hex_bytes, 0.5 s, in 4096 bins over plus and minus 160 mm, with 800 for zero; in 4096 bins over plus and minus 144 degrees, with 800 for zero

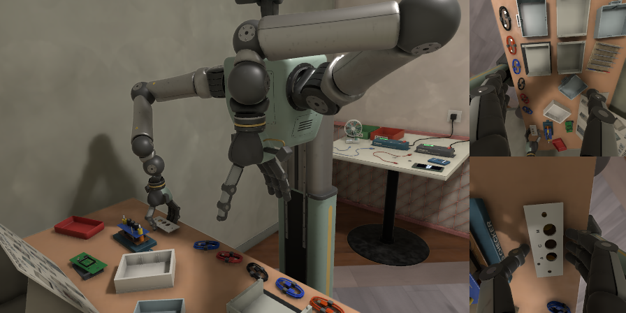R -305 621 1163, 3 100 3, 70 -4 71, 59, tips 0 -40 145, 23 37 147, 0 37 147, -23 37 146. L 21 296 626, 0 100 -1, -79 -1 -61, 126, tips 0 76 145, 23 -74 147, 0 -74 147, -23 -74 147. Base. Camera 645, -2 30 95, 100 5 0

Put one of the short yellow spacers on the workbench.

7F8808716800800800844800800800800800800800800800800800800800800800800800800000800800800800800800800800800800800800800800800
